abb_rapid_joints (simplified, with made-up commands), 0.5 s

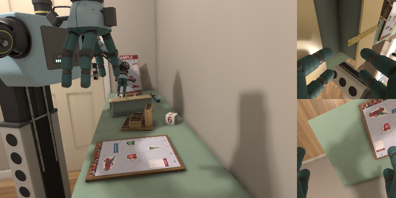R joints -19 125 30 116 123 -82 -51, 400 -281 323, 0 0 -100, 0 100 0, 112, tips 19 -66 131, 19 66 131, -19 66 131, -19 -66 131. L joints 65 128 -112 103 -33 73 -121, 146 444 115, 17 -73 -66, 38 -57 73, 38, tips 18 27 131, 19 -27 131, -19 -27 131, -19 27 131. Torso joints 729. Base. Camera 597 -616 367, -24 94 -26, 97 24 -3
T_ROB_R: MoveAbsJ [-19.0,124.8,30.5,116.0,122.7,-82.3,-51.2], v10, fine, tool0;
T_ROB_R: g_MoveTo 111.7;
T_ROB_R: Set_thumb [18.6,-65.8,131.2];
T_ROB_R: Set_index [18.6,65.7,131.2];
T_ROB_R: Set_middle [-18.6,65.7,131.2];
T_ROB_R: Set_ring [-18.6,-65.7,131.2];
T_ROB_L: MoveAbsJ [64.6,127.6,-112.3,103.5,-33.1,72.7,-120.8], v10, fine, tool0;
T_ROB_L: g_MoveTo 38.0;
T_ROB_L: Set_thumb [18.3,27.0,130.9];
T_ROB_L: Set_index [18.6,-27.2,131.1];
T_ROB_L: Set_middle [-18.6,-26.8,131.1];
T_ROB_L: Set_ring [-18.6,27.0,131.0];
Set_torso [729.2];
Set_base [0.0,0.0,0.0];

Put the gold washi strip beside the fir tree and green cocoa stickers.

T_ROB_L: MoveAbsJ [64.6,126.1,-113.5,107.5,-33.5,67.5,-118.8], v50, fine, tool0;
T_ROB_L: g_MoveTo 25.5;
T_ROB_L: Set_thumb [18.3,19.9,130.9];
T_ROB_L: Set_index [18.6,-20.3,131.1];
T_ROB_L: Set_middle [-18.6,-20.0,131.1];
T_ROB_L: Set_ring [-18.6,20.2,131.0];
Set_base [-0.2,0.1,0.0];
